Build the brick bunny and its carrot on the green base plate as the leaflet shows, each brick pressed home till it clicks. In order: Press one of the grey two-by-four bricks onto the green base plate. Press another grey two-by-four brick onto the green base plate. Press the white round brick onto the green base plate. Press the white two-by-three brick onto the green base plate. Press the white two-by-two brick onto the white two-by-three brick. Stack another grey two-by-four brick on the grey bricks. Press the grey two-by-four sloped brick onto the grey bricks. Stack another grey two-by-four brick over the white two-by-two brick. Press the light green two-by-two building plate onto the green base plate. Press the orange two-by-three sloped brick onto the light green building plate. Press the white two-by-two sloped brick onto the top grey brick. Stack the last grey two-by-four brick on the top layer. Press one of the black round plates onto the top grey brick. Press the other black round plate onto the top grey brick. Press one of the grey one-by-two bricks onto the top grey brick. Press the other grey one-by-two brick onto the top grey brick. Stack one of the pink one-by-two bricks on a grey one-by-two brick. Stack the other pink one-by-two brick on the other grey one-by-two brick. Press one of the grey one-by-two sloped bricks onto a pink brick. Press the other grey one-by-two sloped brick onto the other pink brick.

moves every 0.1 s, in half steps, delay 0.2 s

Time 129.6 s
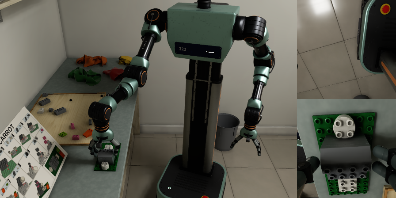C529 R447706498498599514400498505071t500455645i512544646m488543646e480643563 L631762569500600500408500539126t500575645i512426647m488426647e654647620

R499484503
R499470503
R501476502
R501490502
hold
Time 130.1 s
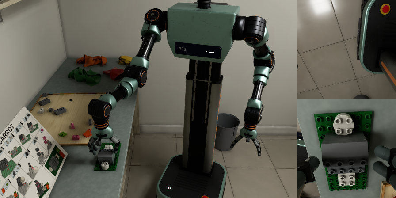C529 R447702498498599513400498505072t500455645i512544646m488543646e480644563 L631762569500600500408500539126t500575645i512426647m488426647e654647620

hold
R497470504t500503500i500497500m500497500
R491448512t500512500i500489500m500489500
R470460541498508501500t500504500i500497500m500497500
R448486572498514501500t500513499i500490500m500490500
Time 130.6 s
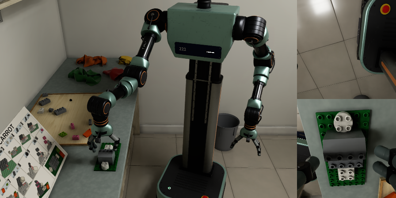C529 R446696499498599513400497505065t500459645i512541646m488540646e479644564 L631762569500600500408500539126t500575645i512426647m488426647e654647620

R434500584496516502500t500505500i500495500m500495500
R433506585496516502500
R434508587498516501500t500504500i500496500m500497500
R437506585498516501500t500513497i500490498m500490498
R438506582498516501500t500503500i500498500m500498500
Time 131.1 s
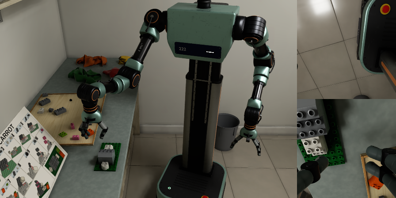C529 R429696521498599511402496519048t500468645i512533646m488532646e468653583 L631762569500600500408500539126t500575645i512426647m488426647e654647620

R436506583496516502500t500496501i500501501m500501501
R435504586496518502500i500504501
R435504586498518501500
R436506583498516501500
R438506582496516502500m500501500
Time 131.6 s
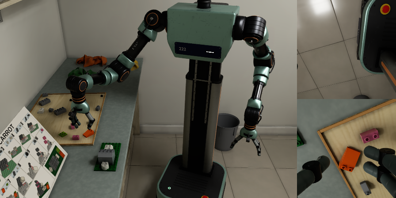C529 R412698544498600509406495535046t500468645i512531647m488531647e454652606 L631762569500600500408500539126t500575645i512426647m488426647e654647619

R437506585496516502500
R435504586496516502500
R437504585496516502500
R437504585496516502500
R436506583497516499500
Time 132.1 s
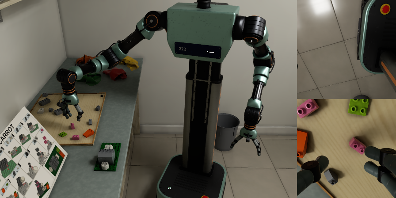C529 R396700565498600506412495548047t500468645i512531646m488531647e444644624 L631762569500600500408500539126t500575645i512426647m488426647e654647619

R434506584497516499500
R438504582496516502500
R437504585496516502500
R436504583498516501500
R440504578498516501500
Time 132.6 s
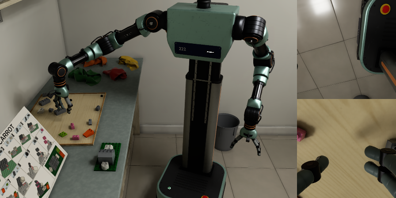C529 R379702588498600504421496561047t500468645i512531646m488531647e437630639 L631762569500600500408500539126t500575645i512426647m488426647e654647620

R454504562498512501500
R467502543499508503500
R485500522
R498498508501502502500
hold
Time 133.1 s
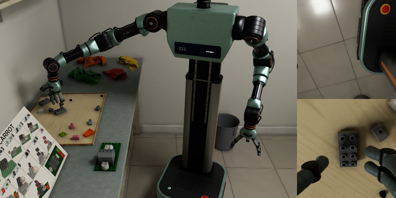C529 R365703606498600502428497569047t500468645i512531646m488531647e435625640 L631762569500600500408500539126t500575645i512426647m488426647e654647620

R502496499500500500500
R502498499
hold
hold
hold
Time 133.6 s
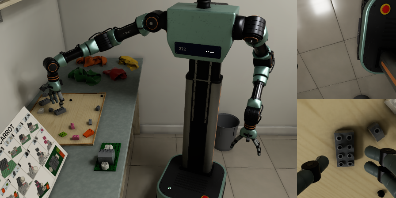C529 R365703606498600502428497570047t500468645i512531647m488531647e435625640 L631762569500600500408500539126t500575645i512426647m488426647e654647619

R504496498
hold
R504496498
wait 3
R502518504
R501540506500502500500
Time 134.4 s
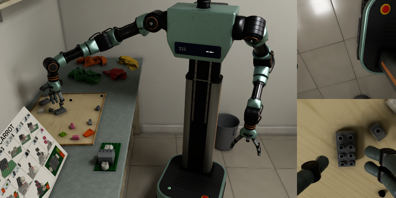C529 R366703605498600502428497570047t500468645i512531646m488531647e435625640 L631762569500600500408500539126t500575645i512426647m488426647e654647620

R502546504
R502540499
R502524499
hold
hold
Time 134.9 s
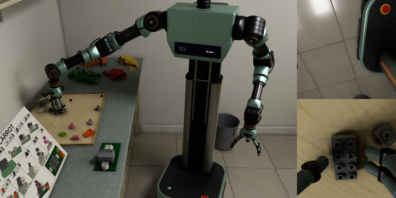C529 R366714606499600502429498570047t500468645i512531646m488531647e437631634 L631762569500600500408500539126t500575645i512426647m488426647e654647620

hold
Rt500504500i500496500m500495500
Rt500505500i500495500
Rt500505500m500494500
Rt500505500i500495500m500494500
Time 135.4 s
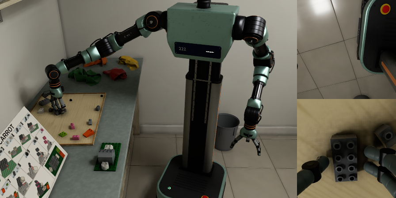C529 R366714606498600502429497570043t500469645i512530647m488530647e437631634 L631762569500600500408500539126t500575645i512426647m488426647e654647620

Rt500505500i500495500m500494500
Rt500505500i500495500m500494500
Rt500505500i500495500m500494500
Rt500499500i500495500m500499500
Rt500505498i500497499m500495498
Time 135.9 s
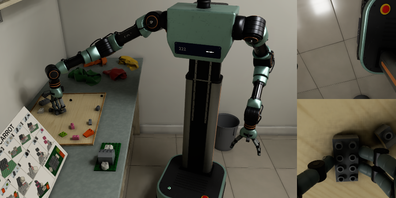C529 R366713606498600502429497570029t500476646i512523647m488522647e437631634 L631762569500600500408500539126t500575645i512426647m488426647e654647620

Rt500515495i500490497m500488496
Rt500526490i500484494m500481493
Rt500527488i500481493m500479492
R502492499t500527488i500480493m500478492
R505470497t500526488i500480492
R511448487500498500500
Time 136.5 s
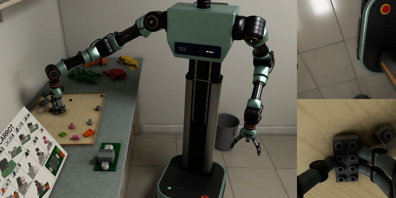C529 R366713606498600502429497570026t500478645i512521646m488521647e437631634 L631762569500600500408500539126t500575645i512426647m488426647e654647620

R538456454500488500500
R566474420500480500500
R578484405500478500500
R578488400499478498500
R578488398499478498500
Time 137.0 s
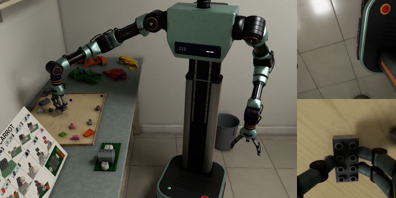C529 R375705594497600502422497563025t500478645i512521646m488521647e437628641 L631762569500600500408500539126t500575645i512426647m488426647e654647619

R576488401500478500500
R576488401500478500500
R578488400500478500500
R578488400500478500500
R578488400499478498500
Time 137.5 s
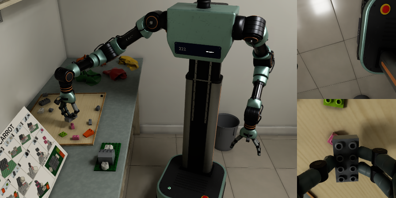C529 R396702565497600501411497545025t500478645i512521646m488521647e444643627 L631762569500600500408500539126t500575645i512426647m488426647e654647620

R578488400499476498500
R577488403500476500500
R579488402500478500500
R577488403500478500500
R575488404499478503500
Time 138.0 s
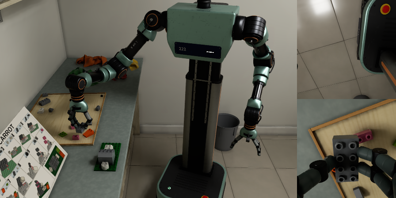C529 R416699537498600501403498524025t500478645i512521646m488521647e458655602 L631762569500600500408500539126t500575645i512426647m488426647e654647620

R571490413499480503500
R556490432500484500500
R537492455500490500500
R518496479
R505498497498498501500
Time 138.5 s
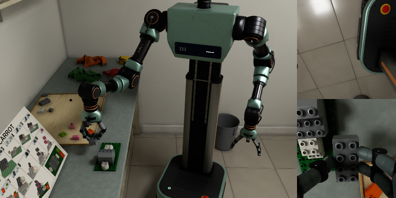C529 R433697515497600501400497507025t500478645i512521646m488521647e470655584 L631762569500600501408500539126t500575645i512426647m488426647e654647620

hold
hold
hold
hold
hold
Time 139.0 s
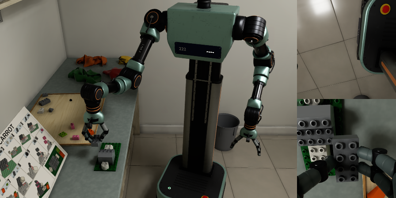C529 R435697512496600500400496505025t500478645i512521646m488521647e472655581 L631762569500600500408500539126t500575645i512426647m488426647e654647620

R499500503
hold
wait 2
B496498500
B485494500
B473490500
